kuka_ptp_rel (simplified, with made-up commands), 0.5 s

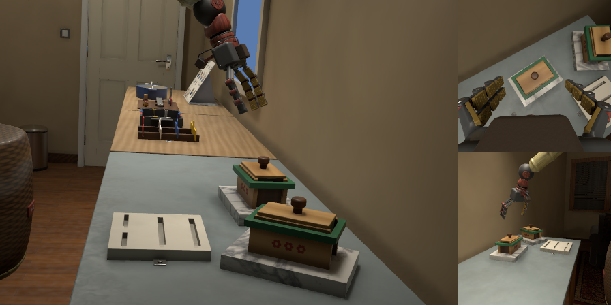R joints -7 7 39 78 -29 34 54, 738 15 258, 45 -22 -87, -44 -90 0, 132. Torso joints 281. Camera 501 -1336 439, 13 97 -21, 99 -12 8

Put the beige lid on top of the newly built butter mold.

END
